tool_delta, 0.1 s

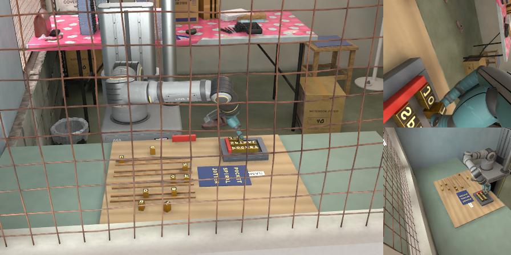R 150 687 1299, 46 88 -11, -7 16 98, 5, tips 13 27 104, 14 50 105, 6 38 52. Base. Camera 743, 0 45 89, 100 1 0

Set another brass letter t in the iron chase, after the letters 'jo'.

R502503502498500501495t501513496i502488496m500499501 B500500500
